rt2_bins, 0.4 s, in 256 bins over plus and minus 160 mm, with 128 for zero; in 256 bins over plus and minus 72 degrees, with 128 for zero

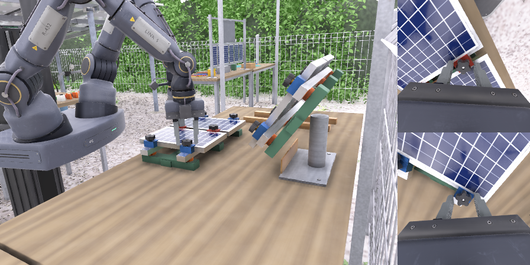R 493 -57 90, 0 0 -100, 94 35 0, 43. L 402 151 90, 1 0 -100, -59 81 -1, 43. Base. Camera 753 -857 362, -26 92 -29, 97 25 -5

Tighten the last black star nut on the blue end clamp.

0 128 128 128 128 128 139 156 128 127 128 127 128 211 156 128 128 128
